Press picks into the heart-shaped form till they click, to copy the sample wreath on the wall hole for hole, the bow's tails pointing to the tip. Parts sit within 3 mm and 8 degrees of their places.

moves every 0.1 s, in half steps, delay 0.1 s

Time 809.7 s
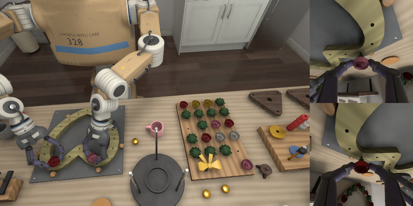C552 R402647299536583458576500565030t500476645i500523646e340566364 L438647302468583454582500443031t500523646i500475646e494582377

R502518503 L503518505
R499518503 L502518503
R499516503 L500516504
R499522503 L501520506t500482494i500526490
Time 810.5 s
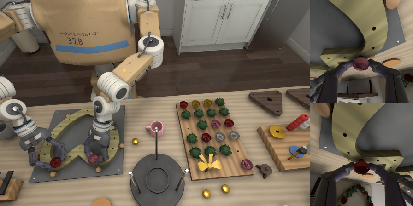C552 R403650299537582456576500565030t500477644i500523646e340568364 L438650302468582453582500443030t500523645i500476645e494584377

Lt500469485i500543477
hold
R499520503t500523491i500465484 Lt500477490i500534485
R499512503t500508498i500487497 L504510507t500492498i500513497
R499504503t500499500i500501500 L504500507t500501500i500499500
R499502503t500497500i500502500 L503500505t500503500i500497500
R500496504t500495500i500504500 L503496505t500505500i500496500
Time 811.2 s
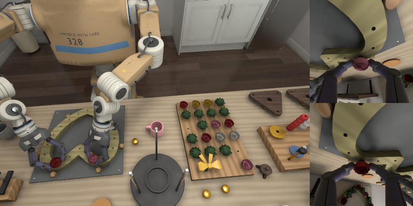C552 R402650299537583458576500565034t500475645i500526646e340568364 L438650302468583454582500443033t500524645i500474646e494584377

R500472504t500493501i500505500 L501480506t500507500i500495500
R501446506t500495501i500506500 L499462507t500506501i500495501
R509426511500498500500t500497501i500504500e505452509 L499452507500498500500
R519420517500496500500i500501501 L503444505i500499501
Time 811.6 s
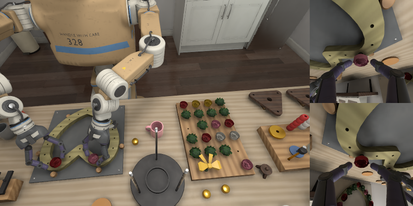C552 R403644299536583457576500565045t500469645i500531646e340565365 L438646302468583454582500443046t500531646i500469646e494582377

R542432534500494500500 L514440513500496500500
R562460550501494502500 L526444522500494500500i500501500
R577480560501494502500 L540456530500494500500
R580492561500496500500 L551472538500494500500
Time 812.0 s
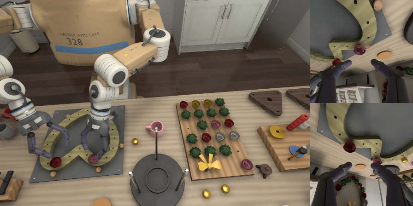C552 R414632308538583459573500568046t500468646i500531647e344555367 L443634305470583452585500447047t500532646i500468647e501575378

R582498564500496500500 L557486544500494500500
R581498563500494500500 L555494545501494502500
R574498559500494500500e558494506 L550498541
R562498550500496500500e552496507 L544500533502496499500
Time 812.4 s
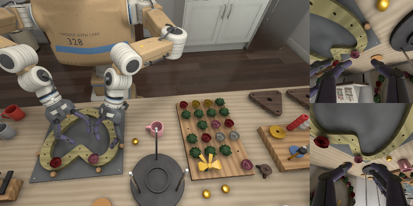C552 R429632319539583460571500570046t500468646i500531647e352555367 L453632313472582451587500450047t500532646i500468647e512576381

R539498533 L526500522
L509498511
L497498504
hold
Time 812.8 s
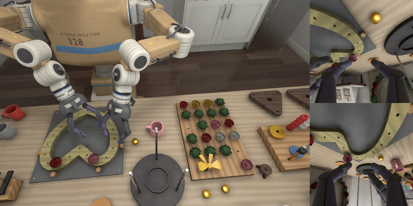C552 R436632324539583460570501571046t500468646i500531647e359554368 L458632316473583451587500451047t500532646i500468647e518577383

hold
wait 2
L497498502
hold
hold
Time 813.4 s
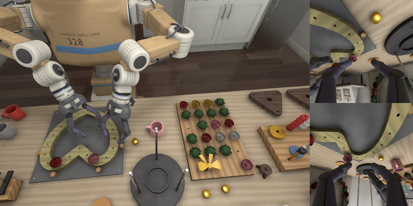C552 R436632324539583461570500571046t500468646i500531647e359554368 L458632316473583451587500451047t500532646i500468647e518577383

hold
B500501500
B500508500
B499517500
B499527500
